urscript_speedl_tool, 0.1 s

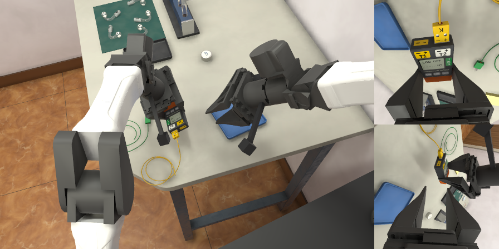R 27 610 396, -67 66 32, -61 -75 26, 36. L -76 682 457, 27 89 36, -90 37 -24, 49. Camera 760, -5 85 52, 100 6 0

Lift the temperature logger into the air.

speedl(in_tool([-0.025, 0.057, 0.091, -0.09, 0.11, -0.47]), a=5) # right
rq_move(133) # right
speedl(in_tool([-0.058, -0.009, -0.021, 0.27, 0.02, -0.61]), a=5) # left
rq_move(121) # left
